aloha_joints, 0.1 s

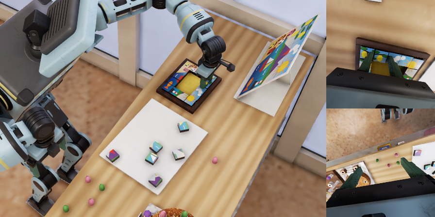R joints 152 58 -91 127 -59 101 -109, 357 -244 224, 0 0 -100, 0 100 0, 110. L joints 137 63 -117 86 -81 81 19, 531 458 38, -1 0 -100, -3 -100 0, 43. Torso joints 380. Base. Camera 1023 -700 1579, -29 50 -81, 82 57 5
[2.399, 1.105, -2.039, 1.509, -1.407, 1.410, 0.327, 0.39, 2.656, 1.016, -1.592, 2.216, -1.037, 1.756, -1.894, 1.00, 0.380, 0.000, 0.000, 0.000]

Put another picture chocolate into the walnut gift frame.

[2.402, 1.108, -2.040, 1.517, -1.414, 1.407, 0.333, 0.42, 2.656, 1.017, -1.592, 2.216, -1.037, 1.756, -1.894, 1.00, 0.380, 0.000, 0.000, 0.000]
